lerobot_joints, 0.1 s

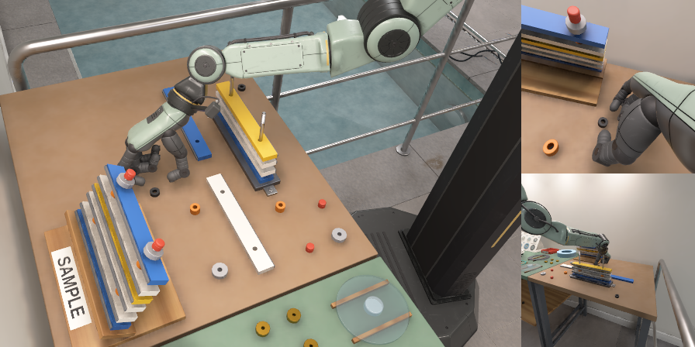R joints 8 27 53 33 -50 -19, 740 30 22, -2 38 -93, 100 6 0, 25, tips 22 25 129, 22 87 130, 8 52 89, -13 49 79. Torso joints 772. Base. Camera 733 692 812, -20 -63 -75, -98 20 9
{"j1.pos": 8.5, "j2.pos": 27.3, "j3.pos": 52.6, "j4.pos": 33.3, "j5.pos": -49.6, "j6.pos": -19.3, "grip.pos": 22, "thumb_x.pos": 22.4, "thumb_y.pos": 25.1, "thumb_z.pos": 129.0, "index_x.pos": 22.2, "index_y.pos": 86.9, "index_z.pos": 130.3, "middle_x.pos": 8.3, "middle_y.pos": 52.4, "middle_z.pos": 89.4, "ring_x.pos": -13.4, "ring_y.pos": 48.6, "ring_z.pos": 79.3, "t1.pos": 772.4, "forward.pos": 0.0, "left.pos": 0.0, "turn_left.pos": 0.0}

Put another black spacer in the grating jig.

{"j1.pos": 8.0, "j2.pos": 28.0, "j3.pos": 50.5, "j4.pos": 33.7, "j5.pos": -48.0, "j6.pos": -19.8, "grip.pos": 18, "thumb_x.pos": 22.4, "thumb_y.pos": 29.1, "thumb_z.pos": 129.0, "index_x.pos": 22.7, "index_y.pos": 83.4, "index_z.pos": 130.3, "middle_x.pos": 8.3, "middle_y.pos": 52.4, "middle_z.pos": 89.5, "ring_x.pos": -13.4, "ring_y.pos": 48.5, "ring_z.pos": 79.4, "t1.pos": 772.4, "forward.pos": 0.0, "left.pos": 0.0, "turn_left.pos": 0.0}
